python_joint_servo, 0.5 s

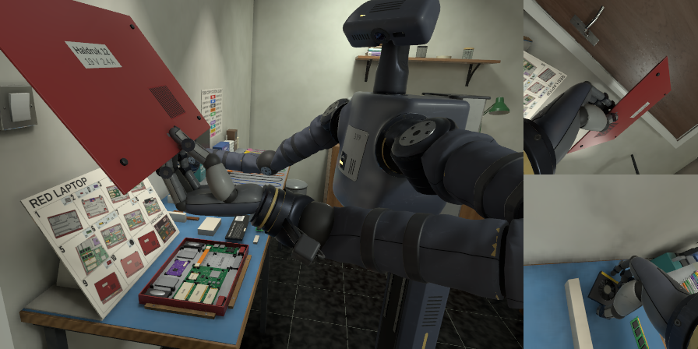R joints 41 37 -3 46 6 -62 40, 610 -633 16, 0 -1 -100, 54 -84 1, 48, tips 15 4 124, 15 90 125, 6 44 74, -10 40 66, -21 39 59. L joints 47 90 -67 139 -55 -55 -60, 482 321 443, 49 -14 86, -86 3 50, 0, tips 16 -41 124, 22 -53 125, 3 -51 125, -11 -48 117, -28 -53 108. Torso joints 708. Base. Camera 416 723 522, -11 -95 -29, -99 10 4
right.servo_j([0.711, 0.642, -0.047, 0.802, 0.104, -1.074, 0.694])
right.gripper.move(0.048)
right.move_thumb(0.015, 0.004, 0.124)
right.move_index(0.015, 0.090, 0.125)
right.move_middle(0.006, 0.044, 0.074)
right.move_ring(-0.010, 0.040, 0.066)
right.move_little(-0.021, 0.039, 0.059)
left.servo_j([0.826, 1.578, -1.166, 2.428, -0.957, -0.956, -1.054])
left.gripper.move(0.000)
left.move_thumb(0.016, -0.041, 0.124)
left.move_index(0.022, -0.053, 0.125)
left.move_middle(0.003, -0.051, 0.125)
left.move_ring(-0.011, -0.048, 0.117)
left.move_little(-0.028, -0.053, 0.108)
torso.move(0.708)
base.move(0.000, 0.000, 0.000)

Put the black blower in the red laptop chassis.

right.servo_j([0.711, 0.639, -0.048, 0.790, 0.102, -1.061, 0.696])
right.gripper.move(0.047)
right.move_thumb(0.015, 0.005, 0.124)
right.move_index(0.016, 0.088, 0.125)
right.move_middle(0.006, 0.044, 0.075)
left.servo_j([0.827, 1.576, -1.165, 2.427, -0.957, -0.956, -1.056])
left.move_thumb(0.017, -0.079, 0.101)
left.move_index(0.019, -0.032, 0.113)
left.move_middle(0.005, -0.043, 0.122)
left.move_ring(-0.011, -0.046, 0.116)
